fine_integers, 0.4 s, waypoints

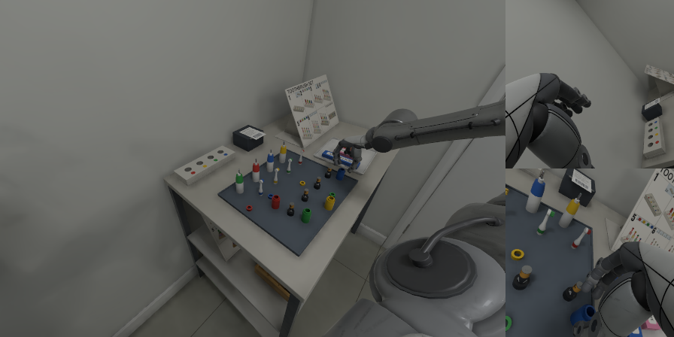R 467 -667 95, 0 0 -100, 100 -8 0, 39, tips 14 23 134, 26 78 136, 6 78 135, -11 43 71. L 561 224 370, 42 -51 -75, -44 61 -66, 104, tips 9 10 133, 25 -112 135, 6 -113 135, -11 -113 131. Base. Head -32 37. Camera 128 -48 549, 67 -42 -61, -53 -85 0
46736,-66692,9473,-23099,-21259,-40,3866,1407,2335,13441,2576,7835,13551,639,7808,13505,-1080,4340,7142,56114,22436,36951,-8535,25874,-9544,10370,875,1003,13305,2488,-11241,13486,646,-11264,13530,-1137,-11324,13130,0,0,0,-5602,6470

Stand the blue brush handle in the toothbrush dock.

48266,-69132,7953,-26754,-16534,-15,3889,1379,2319,13439,2540,7792,13558,638,7825,13511,-1082,4343,7095,56120,22431,36945,-8535,25874,-9554,10370,877,992,13309,2490,-11246,13485,646,-11257,13531,-1139,-11328,13127,0,3,3,-5591,6469
